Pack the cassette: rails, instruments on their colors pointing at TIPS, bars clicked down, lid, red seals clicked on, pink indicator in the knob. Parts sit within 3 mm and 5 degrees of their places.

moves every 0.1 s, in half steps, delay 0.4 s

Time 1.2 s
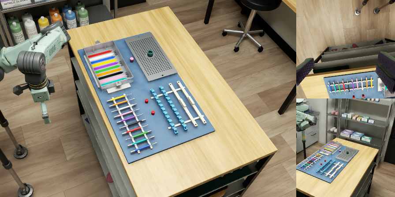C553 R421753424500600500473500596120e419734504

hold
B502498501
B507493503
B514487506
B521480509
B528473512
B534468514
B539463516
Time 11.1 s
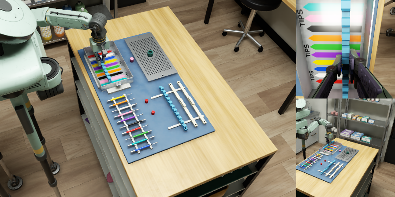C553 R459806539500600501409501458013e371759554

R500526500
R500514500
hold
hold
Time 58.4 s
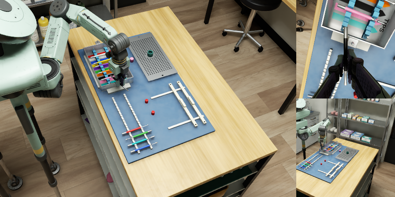C553 R483798503500600499557501582006e412748559

R477516562500426500500e449526504
R478532560500428500500
R477548557502432501500
R483554539502452501500
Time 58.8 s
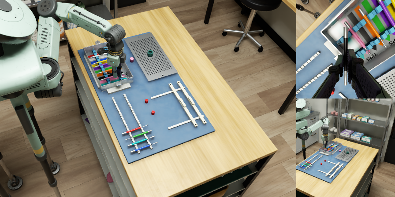C553 R478798516500600499507501600006e397746557

R491554520503476499500
R497544508501490498500
R499528502500498500500
R500512500e500498500
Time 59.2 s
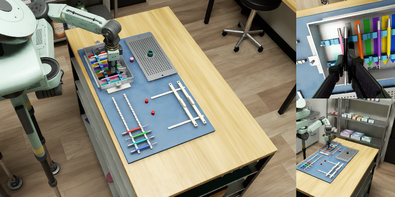C553 R473807527500600499463501593006e388750557

hold
hold
R500500500500500500510
R500500500500500500505
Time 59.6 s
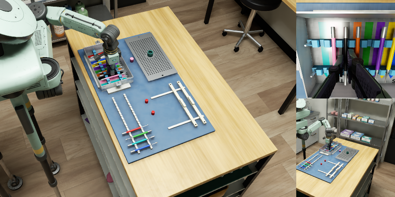C553 R473814528500600500459500591006e388753558

hold
hold
hold
hold
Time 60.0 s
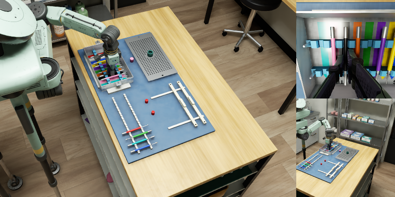C553 R473814528500600500459500591009e388752558

R500488500
R501472498
R504448491
R509432477
R520430450e542474500
R531442424500500500500e569482506
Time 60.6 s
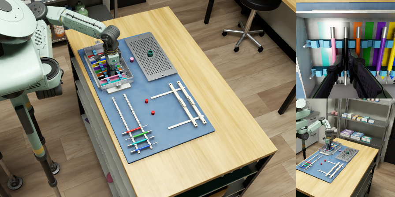C553 R473812528500600500459500591011e388751557

R536466406e587482504
R540482396e603494506
R540494396e606492498
R540498396498500499508e611494491
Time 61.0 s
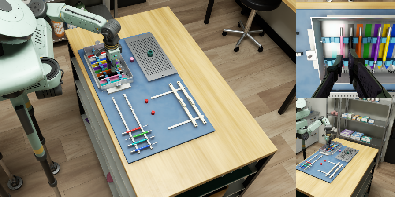C553 R476799521500600500459500591011e395746557

R539502398e617504486
R540504396e623512480
R541508395e627516471
R543508396e623514459
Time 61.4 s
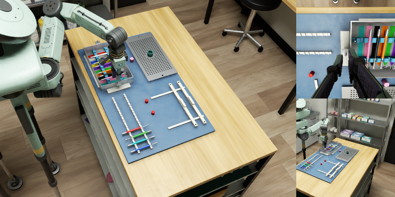C553 R484795500500600500459500591012e417744557

R541510395e614502448
R540514396e609508441
R538518400e604518438
R538526402e594518434
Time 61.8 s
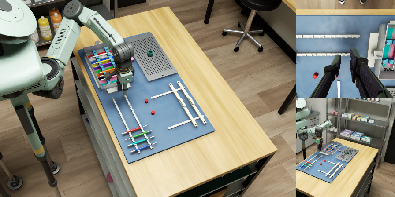C553 R493796476500600500459500591019e443746551

R535536415
R528544427
R518542456
R508532481
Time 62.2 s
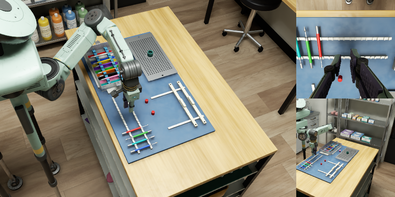C553 R500799458500600500459500591019e465748537

R502518497
hold
hold
hold
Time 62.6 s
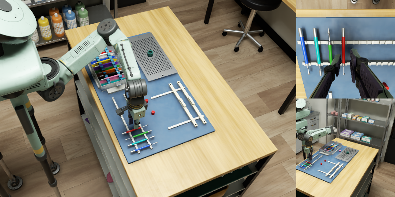C553 R505808445500600500459500591019e474751529

R502510501
R502520501
R502526501
R501522503500498500480
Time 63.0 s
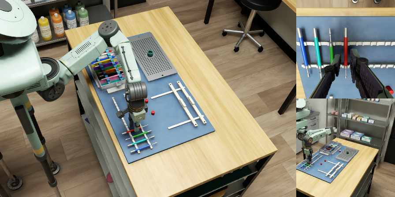C553 R505809445500600500459500591019e474751530

R499516502
R500510500
hold
hold
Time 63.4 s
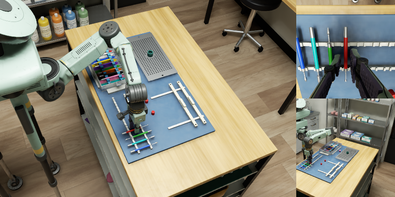C553 R505813445500600500458500591019e474753530

R500488500e496488499
R499472504e491480499
R492450519
R484436537
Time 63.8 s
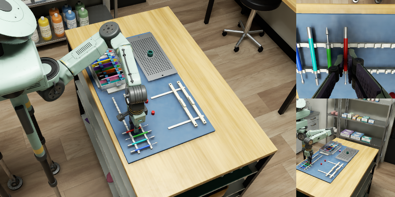C553 R505814445500600500458500591007e474754530

R473438564
R465452585
R459468601e413502573
R457482604e408512570
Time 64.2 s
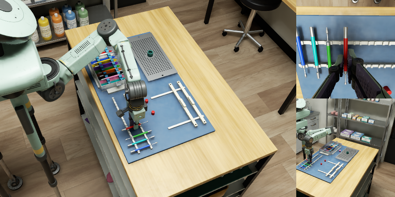C553 R503804450501600499458501591006e470750533

R456492606e403520567
R455496607
R455498607e395528554
R456500606e379506541
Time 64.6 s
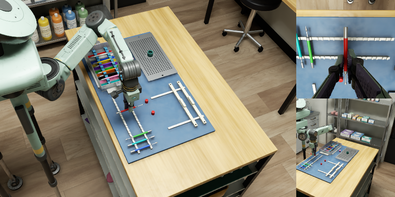C553 R495798470501600499458501591006e453750547

R457502609e376504531
R457500604e376500521
R456500606e377502512
R456500606e378494501
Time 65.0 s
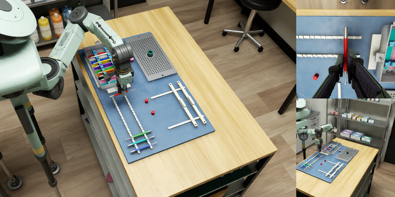C553 R487797489501600499458501591006e430755558

R456500606e384494492
R457500604e396502489
R458500607e400492479
R459502605e413498479
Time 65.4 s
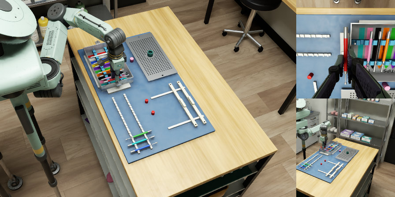C553 R477797514501600499458501591006e405756561

R456502606e421492474
R458506602e432494475
R458512602e444502479
R459520601e453524487
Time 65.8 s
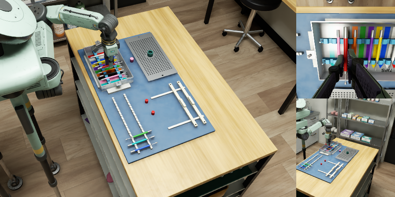C553 R469798533500600499458501591006e384755558

R461536595e461536493
R468548582e469538496
R480554554e481534499
R491550528e492528502
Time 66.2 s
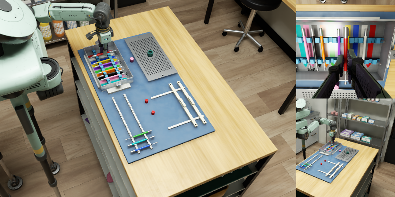C553 R460800554500600499458501591006e372757554

R497540508
R500526500
R501514498
hold
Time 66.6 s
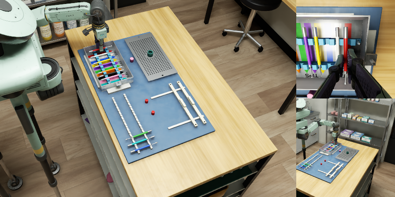C553 R455810566500600499458501591006e367764553

hold
R500500500500500500510
R500500500500500500505
hold
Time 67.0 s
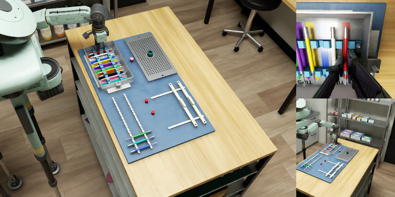C553 R455814566500600500458500591006e367766553

hold
hold
hold
R500486500
R501470498
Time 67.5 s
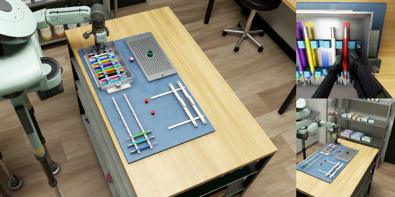C553 R455814566500600500458500591011e367766553

R504446491
R510432478e516460499
R524434448e520454499
R535452417e529458503
R541474399e539466507
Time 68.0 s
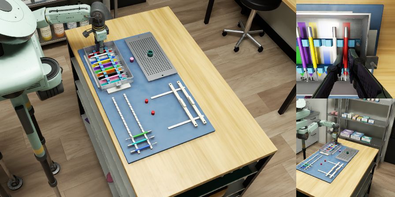C553 R456806565500600500458500591011e367764553

R543490396500500500508e542470510
R544498394e551470511
R544500394e558470511
R544500394e565468508
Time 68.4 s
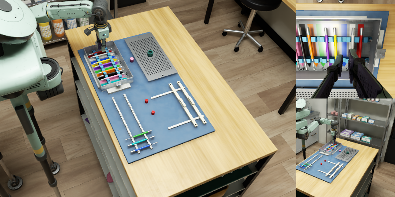C553 R463797549500600500458500591011e373755554

R545502393e573466507
R544502394e586486513
R544502394e599498515
R544502397e604496508
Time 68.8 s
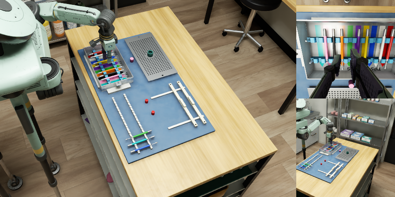C553 R471797530500600501458499591019e385748556

R546502395e613502505
R544504394e619504497
R544506394e628516491
R544504397e622502478
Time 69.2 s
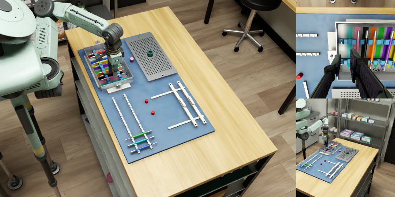C553 R481797506500600501458499591019e404745557

R543504396e624506469
R543506396e618506460
R543508396e616508449
R544510397e616520441
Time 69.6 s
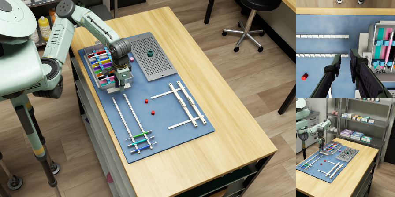C553 R490798484500600500458500591019e430746555

R544512397e609518434
R546516395e597506426
R544520397e582494420
R539526405e570498424
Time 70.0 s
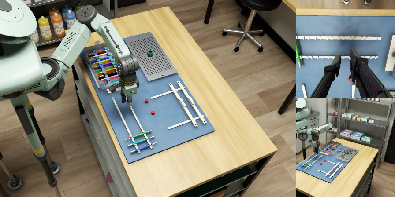C553 R497799466500600501458499591019e455747544

R534532419e557506435
R522530450
R513526475
R505514493
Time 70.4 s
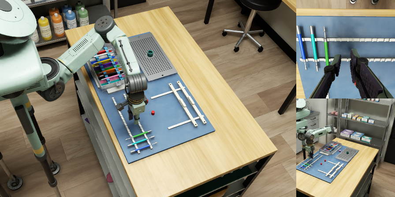C553 R506804445499600501458499591019e473748528

hold
hold
hold
hold
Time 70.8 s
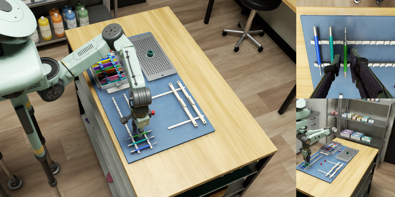C553 R509809437500600500458500591019e479750522

R502510501
R502520501
R502526501
R500524500500500500480
R498516499
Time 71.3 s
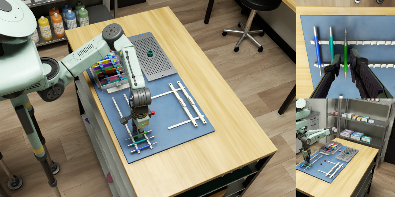C553 R509809437500600500458500591019e479750522

R500508500
R500504500
hold
hold
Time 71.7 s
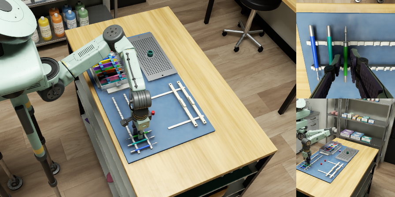C553 R509814438500600500458500591016e479752523

R500488500
R499472504500504500500
R492450522500520500500e480478515
R483438542500538500500
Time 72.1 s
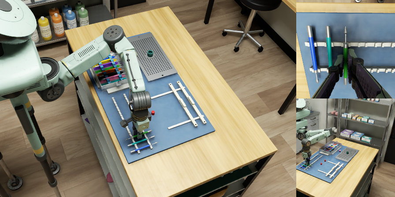C553 R509814437500600500458500591007e479753523

R473444564500556500500
R468462578500568500500
R466480584502574501500
R467488587502578501500e447538566
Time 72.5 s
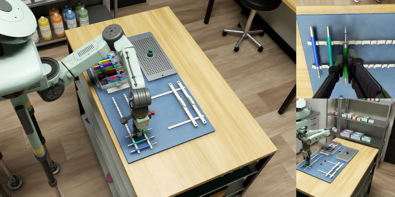C553 R508807440500600500466500594006e476749526

R466494584502576501500e438524562
R465498585502576501500e425508560
R465500585502576501500e413494556
R465500585502576501500e407490550
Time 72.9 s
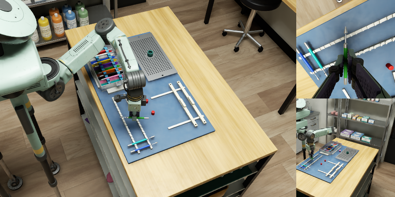C553 R501800458501600499521501598006e465756540

R465500585502576501500e407500547
R464500584502576501500e405498539
R466502584502576501500e404498533
R465500585502578501500e403502528
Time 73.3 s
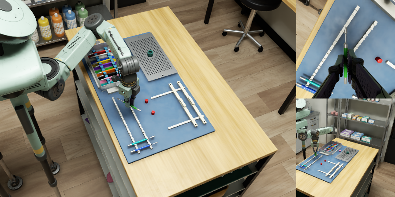C553 R495799473501600499563500578006e448756552

R466500584502576501500e403498521
R466500584502576501500e398492514
R466500584502576501500e402492508
R465500585499578502500e407504504
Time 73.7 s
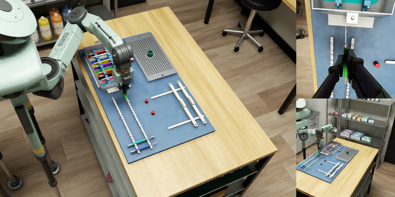C553 R488800491500600499594500535006e428757559

R465500585500576500500e411506499
R465504585500578500500e411504495
R466506584502576501500e416490488
R466512584502576501500e424498487
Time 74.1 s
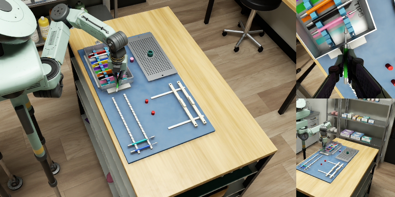C553 R481799508500600500598500482006e408757562

R468524582503574499500e430512488
R469536576500570500500e441524491
R478546553502548501500e462526495
R489548524502524501500e480528501
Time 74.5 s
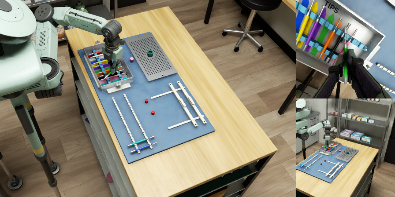C553 R473801528500600499571500429006e390757560

R497542505e493522503
R500530500500504500500
hold
R501504498
